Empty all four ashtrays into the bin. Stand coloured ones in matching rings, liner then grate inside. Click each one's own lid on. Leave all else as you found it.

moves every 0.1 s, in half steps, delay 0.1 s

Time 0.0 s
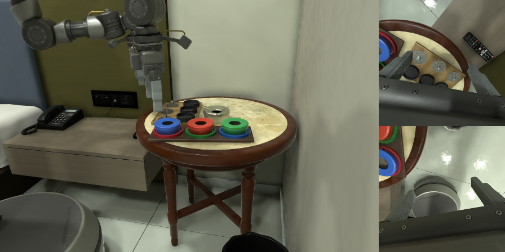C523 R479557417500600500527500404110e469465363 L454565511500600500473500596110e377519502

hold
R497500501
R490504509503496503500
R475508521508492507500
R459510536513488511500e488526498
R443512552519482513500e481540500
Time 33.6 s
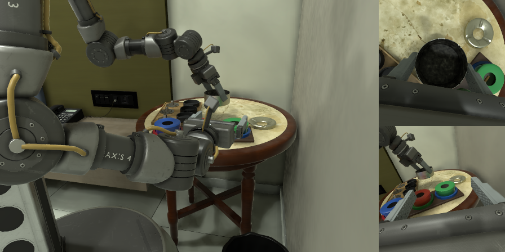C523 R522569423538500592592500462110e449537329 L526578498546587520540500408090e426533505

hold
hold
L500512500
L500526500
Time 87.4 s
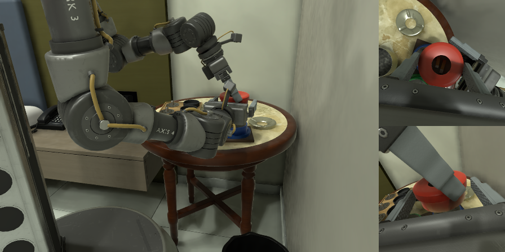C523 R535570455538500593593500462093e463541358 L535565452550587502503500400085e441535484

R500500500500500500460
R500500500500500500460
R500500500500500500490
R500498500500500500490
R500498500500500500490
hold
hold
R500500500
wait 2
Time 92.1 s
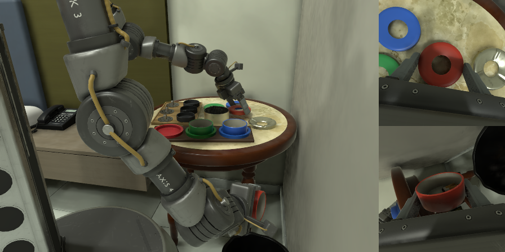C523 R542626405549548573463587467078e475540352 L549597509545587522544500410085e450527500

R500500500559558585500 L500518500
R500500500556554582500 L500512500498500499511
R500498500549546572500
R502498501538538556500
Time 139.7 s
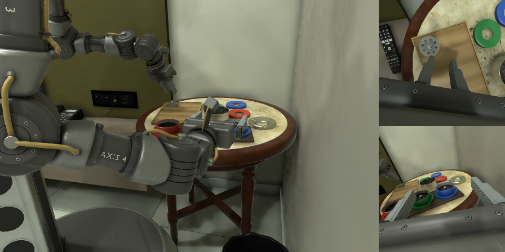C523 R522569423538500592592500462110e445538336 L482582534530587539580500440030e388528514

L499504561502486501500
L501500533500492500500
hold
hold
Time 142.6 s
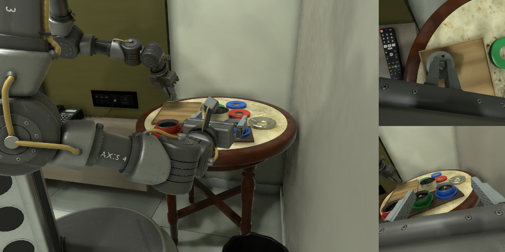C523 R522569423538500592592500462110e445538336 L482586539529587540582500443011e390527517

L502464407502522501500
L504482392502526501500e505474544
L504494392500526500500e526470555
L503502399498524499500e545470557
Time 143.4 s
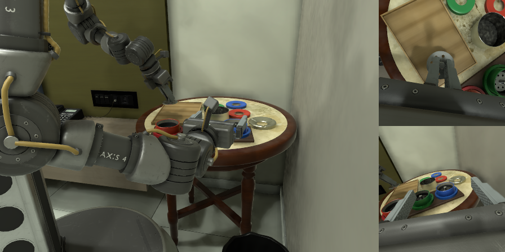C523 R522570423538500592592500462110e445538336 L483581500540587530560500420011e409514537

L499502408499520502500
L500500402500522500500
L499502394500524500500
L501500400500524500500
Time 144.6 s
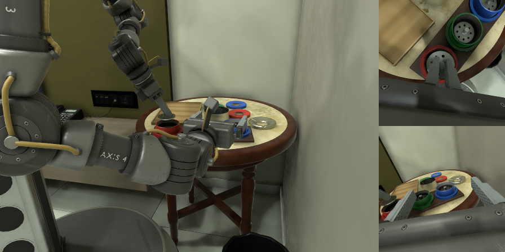C523 R522569423538500592592500462110e445539336 L483582467546587518537500407011e448510530

L501526498
L501538498
L500540500
L500536500
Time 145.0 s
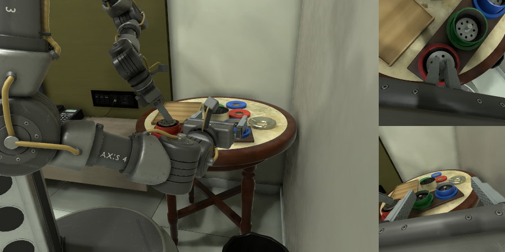C523 R522570423538500592592500462110e445539336 L483589467546587518537500407011e448512527

L500528500
L499522502
L500520504502500501511
hold
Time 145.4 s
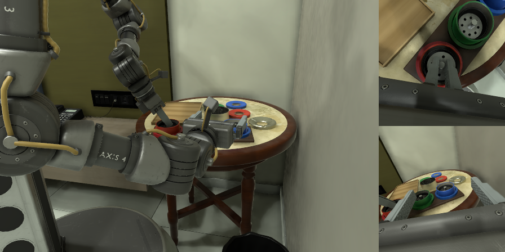C523 R522569423538500592592500462110e446538336 L483592467547586517537499407015e448512527

hold
hold
L498496499
L498484499
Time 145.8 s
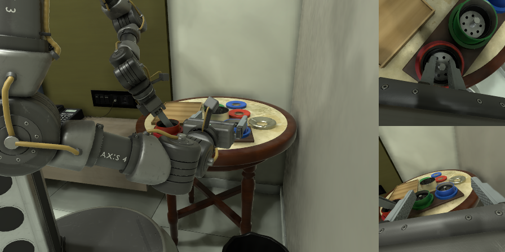C523 R522569423538500592592500462110e445539336 L483594467547587518537500407023e448514526

L499466502
L504438506500498500500
L510422513500498500540
L527438534500496500540
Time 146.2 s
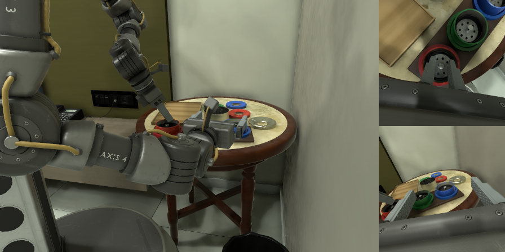C523 R522570423538500592592500462110e445538336 L484582468546587518537500407023e446511530

L540466557500492500540
L546486569500490500540
L546496569501492498540
L547504567501492498537
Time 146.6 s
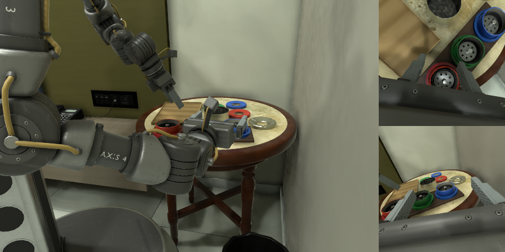C523 R522569423538500592592500462110e445539336 L491578479545587520542500409067e427517531

L549506568501492498500
L552508575501492498500e436556408
L553508583503490499500e467546411
L555508588503488499500e501536424
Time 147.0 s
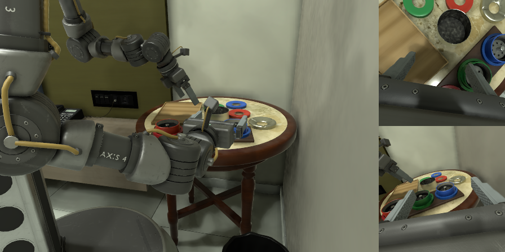C523 R522569423538500592592500462110e445538336 L501579493544587523547500412100e407530515

L563508596501488498500e530524443
L566510599500488500500e548514460
L564510598500488500500e564504480
L562510593500488500500e567496497
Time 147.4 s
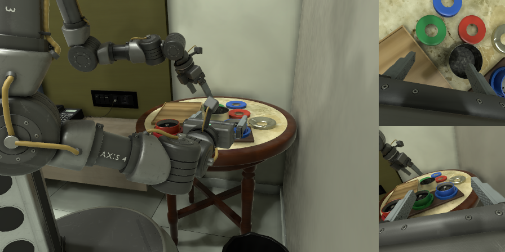C523 R522570423538500592592500462110e445538336 L516581515541587527555500417100e415536500

L559508585501490498500e567490508
L547504567501492498500
L530504546500494500500
L515502524500496500500
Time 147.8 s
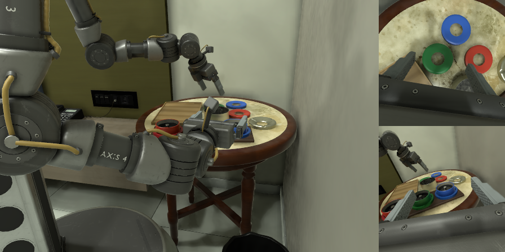C523 R522570423538500592592500462110e445538336 L525582530540587530560500420100e427534502

hold
hold
hold
L500512500
L500524500
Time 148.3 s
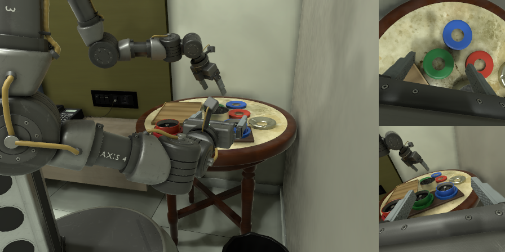C523 R522569423538500592592500462110e446538336 L526582531540587530561500421100e427534502

L500540500
L500550500
L500552500
L500544500
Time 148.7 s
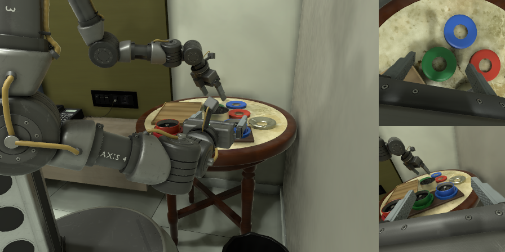C523 R522570423538500592592500462110e446538336 L526591531539587530561500421100e428534503

L500536500e507502494
L498530499e506502492
L498520499
L500512500
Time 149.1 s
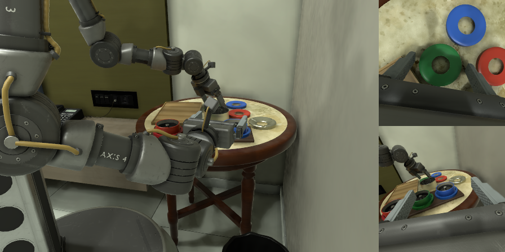C523 R522569423538500592592500462110e445538336 L526599531539587530561500421100e429534502

hold
hold
hold
L500500500500500500460
L500500500500500500460
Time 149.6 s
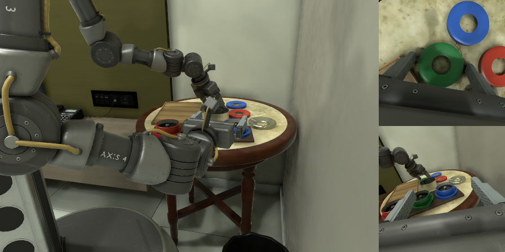C523 R522570423538500592592500462110e446538336 L526600531540587530561500421100e430534502

L500500500500500500460
L500500500500500500460
L500500500500500500490
L500500500500500500490
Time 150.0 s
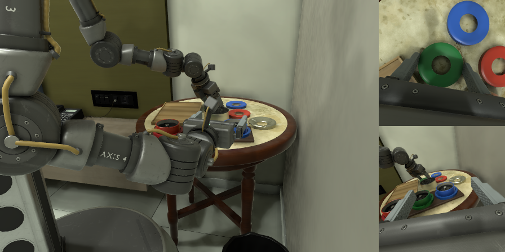C523 R522569423538500592592500462110e446538336 L526600531540587530561500421084e430534502

L500494500500500500490
L500480500
L499460497
L497438492500502500500
L493430471500508500500
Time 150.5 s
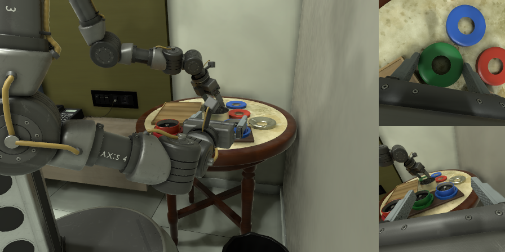C523 R522570423538500592592500462110e446538336 L526596531540587530561500421084e429534503

L486438442500514500500e471512483
L481460415500518500500e467514477
L477480403500520500500e465512480
L475494397500522500500e466508487
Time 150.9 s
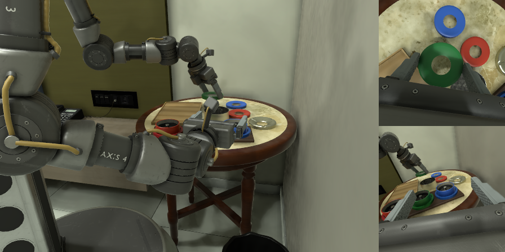C523 R522569423538500592592500462110e446538336 L523583517543587526552500415084e421536499

L476502395500522500500e468506493
L475502397500522500500
L475502397499522502500
L475500397500522500500
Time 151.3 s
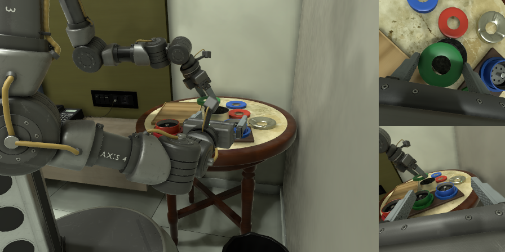C523 R522570423538500592592500462110e445538336 L517583495546587519538500407084e416537499

L477502398500522500500
L477502403498522499500e503498503
L478502407497520501500e507500499
L482500427500516500500e513498501
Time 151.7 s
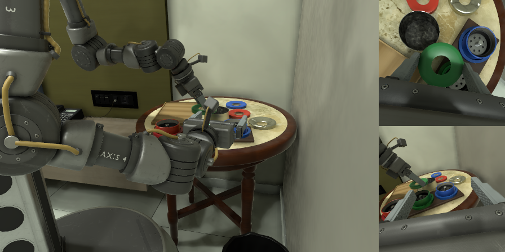C523 R522570423538500592592500462110e445538336 L513583474549587511523500403084e416536502

L488500449500512500500e513498501
L493500471
L499500488
hold
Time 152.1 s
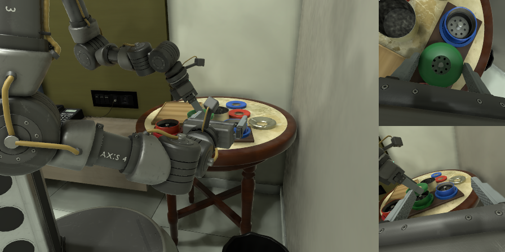C523 R522570423538500592592500462110e446538336 L510583465549587508516500401084e418535503

hold
hold
L500512500
L500524500
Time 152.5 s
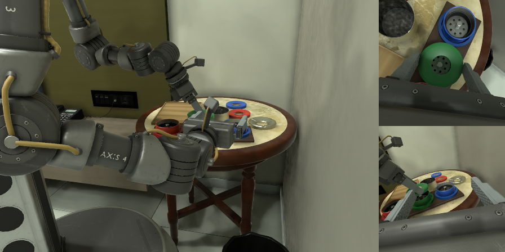C523 R522569423538500592592500462110e446538336 L510584465549587508516500401084e418535502

L500530500
L500528500
L500522500
L500514500500500500511
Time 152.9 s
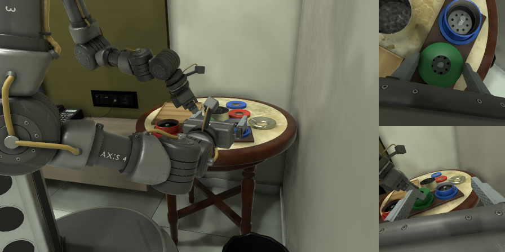C523 R522570423538500592592500462110e446538336 L510590464549587508516500401084e418536502

hold
hold
hold
hold
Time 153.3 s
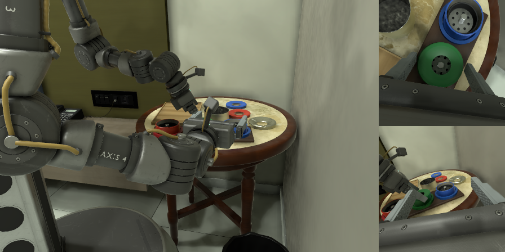C523 R522570423538500592592500462110e446538336 L510591464549587508516500401095e418536502

L500490500
L502478501
L504472502
L504474502500500500460
L502482501500500500460
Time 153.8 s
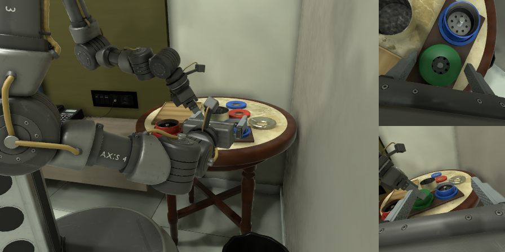C523 R522570423538500592592500462110e446538336 L511586465549587508516500401095e419535502

L500492500500500500460
L500498500500500500472
hold
hold
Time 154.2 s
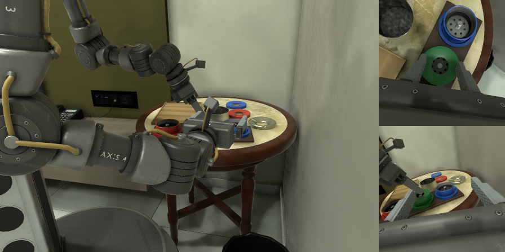C523 R522570423538500592592500462110e446538336 L511585465549587508516500401052e419535503

hold
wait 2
L501510498
L501520498e497504492
L500524500
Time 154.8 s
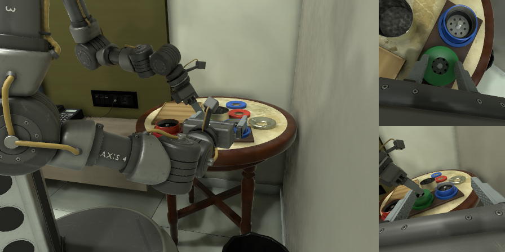C523 R522570423538500592592500462110e445538336 L511587464549587508516500401052e419536502

L500522500
L502518501
L502524501
L502528501
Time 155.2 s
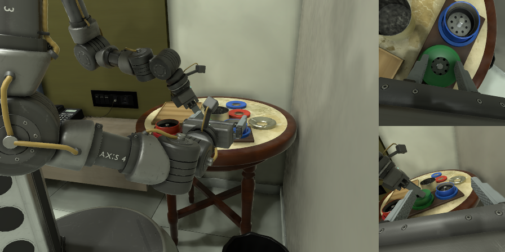C523 R522569423538499592592500462110e446538336 L511588465550586508516500401052e419536502

L502530501
hold
hold
L502522501
L500512500
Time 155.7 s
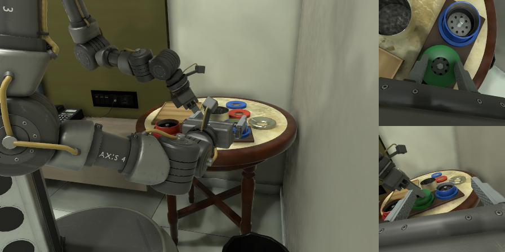C523 R521569423538499592592500462110e446538336 L511588465550586508516500401052e419536502

L500500500
L500488500
L500478500
L497476501
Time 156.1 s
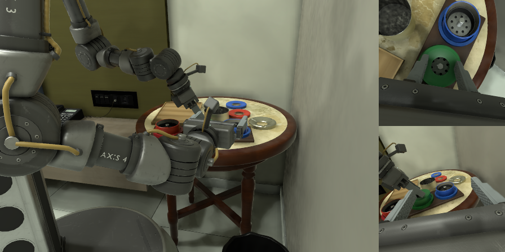C523 R522570423538500592592500462110e445539336 L511587464549587508516500401052e419536502

hold
L499496502
hold
L501500498
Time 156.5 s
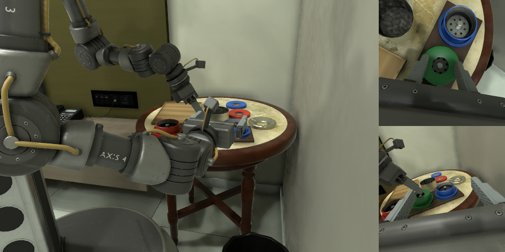C523 R522569423538500592592500462110e445538336 L511585465549587508516500401052e419535502

L501500498
L502498501500500500540
L505492509500498500540
L512488523500496500540
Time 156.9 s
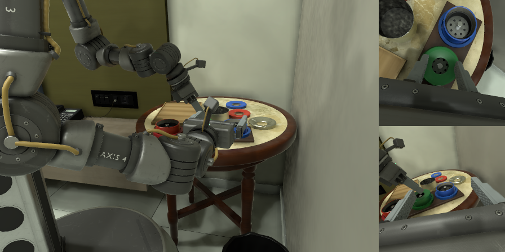C523 R522569423538500592592500462110e445538336 L511584465549587508517500401057e419535502

L525486546500492500540
L537490569500488500528e497510472
L546494584500486500500e507508470
L549498592500484500500e519504476
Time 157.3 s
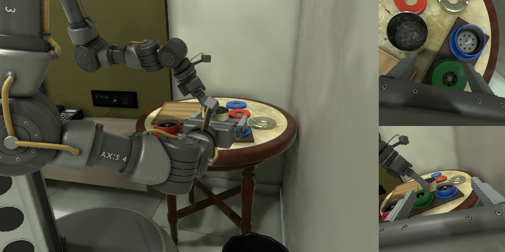C523 R522569423538500592592500462110e445539336 L518582478548587512524500403100e418537497

L551500597500482500500e532500486
L552500595500482500500e541496496
L552498595503482499500e548490506
L550500594503482499500
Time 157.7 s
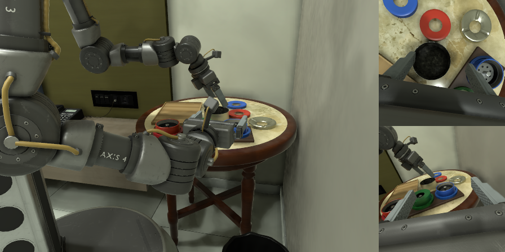C523 R522569423538500592592500462110e445538336 L529582498546587518536500407100e427536495

L549500596500482500500
L553500598500482500500
L552500595500482500500
L550500594500482500500
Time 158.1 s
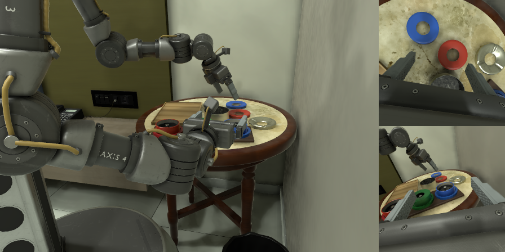C523 R522570423538500592592500462110e445538336 L540582519543587524548500412100e439532499

L546500588500484500500e562468523
L543498580503486499500e559466520
L531498559503488499500
L520498539
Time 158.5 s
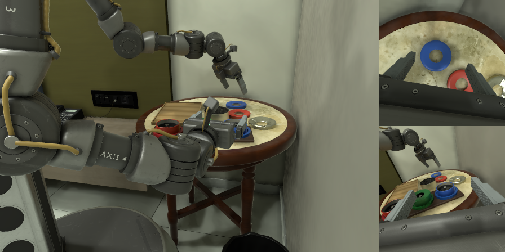C523 R522570423538500592592500462110e445538336 L549582535541587528557500418100e451525504

L510500517500496500500
hold
hold
L498500499
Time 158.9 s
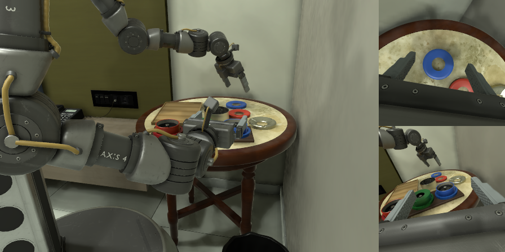C523 R522570423538500592592500462110e446538336 L550582537540587529558500419100e453524504

hold
hold
L500510500
L499524502
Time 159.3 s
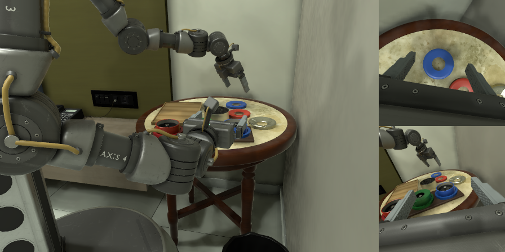C523 R522569423538500592592500462110e446538336 L550583537540587529558500419100e453524504

L500540500
L500550500
L498552499
L498546499
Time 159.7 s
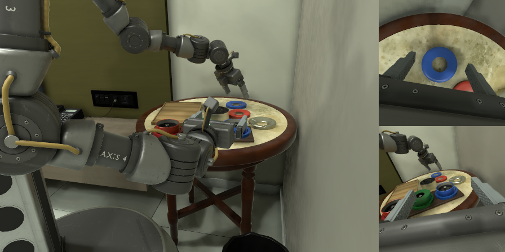C523 R522570423538500592592500462110e446538336 L550593537540587529558500419100e456522504

L500538500
L502528501
L500518500
L499512497
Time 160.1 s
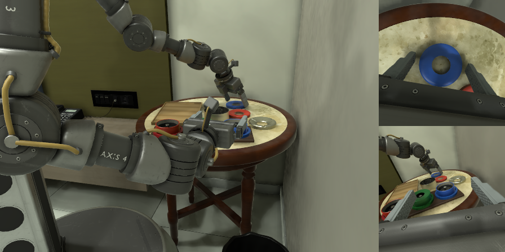C523 R522570423538500592592500462110e446538336 L550599537540587529558500419100e459521503

hold
hold
hold
L500500500500500500460
L500500500500500500460
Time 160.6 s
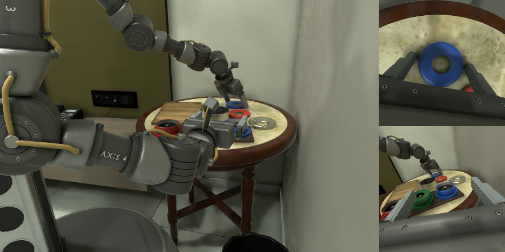C523 R522570423538500592592500462110e446538336 L550600537540587529558500419100e459521503

L500500500500500500460
L500500500500500500460
L500500500500500500490
L500500500500500500490
L500492500500500500490
L500478500
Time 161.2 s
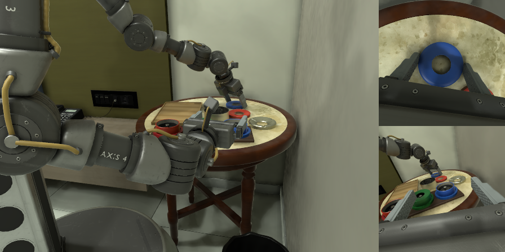C523 R522570423538500592592500462110e446538336 L550600537540587529558500419086e459521503

L500454496500502500500e472516503
L498430486500504500500e464522502
L493426462500508500500e459526495
L487442426500514500500e457530483
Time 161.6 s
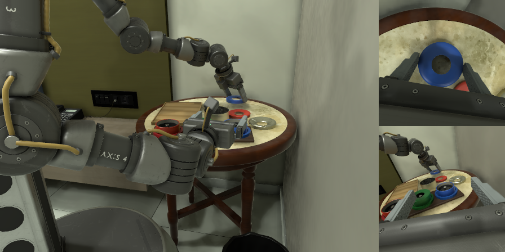C523 R522569423538500592592500462110e446538336 L550589535541587528557500418086e452525503

L484468399500520500500e458532472
L481486389500522500500
L481498384500524500500
L482502387500522500500
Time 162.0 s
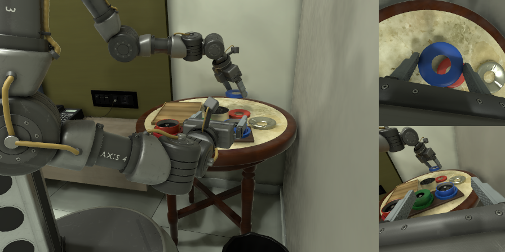C523 R522570423538500592592500462110e446538336 L546582514545587523545500411086e443531498

L482502387499522502500
L483502385497522501500e480516467
L481502384498522499500e481516468
L480502386500522500500e485512474
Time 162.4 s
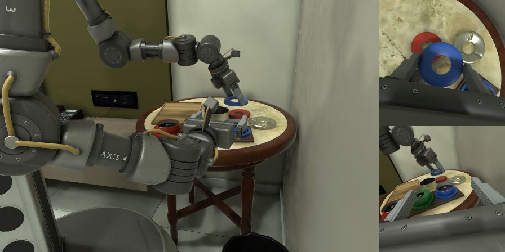C523 R522570423538500592592500462110e446538336 L542583491547587515530500405086e439534492

L481502391500522500500e492508479
L484500397500520500500e496506479
L487502416500516500500
L490500439500512500500
